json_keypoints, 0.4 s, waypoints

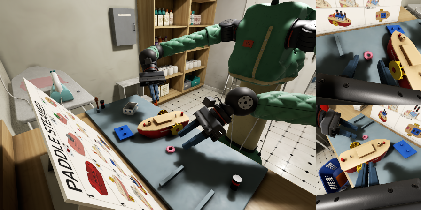R 886 -33 1007, 31 71 -63, 92 -40 0, 5. L 929 183 957, 68 -39 -62, -50 -87 0, 48. Camera 1235 442 1300, -53 -70 -48, -80 60 1
{"right": {"points": [849.1, -117.9, 1083.4, 874.7, -27.9, 1007.3, 897.2, -37.6, 1007.3]}, "left": {"points": [847.6, 229.4, 1031.5, 912.0, 153.3, 956.5, 946.0, 212.5, 956.7]}}

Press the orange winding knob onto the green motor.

{"right": {"points": [840.2, -40.7, 1087.3, 849.7, 52.0, 1011.0, 869.6, 47.7, 1011.0]}, "left": {"points": [847.7, 230.2, 1031.2, 912.1, 154.0, 956.2, 946.1, 213.3, 956.4]}}
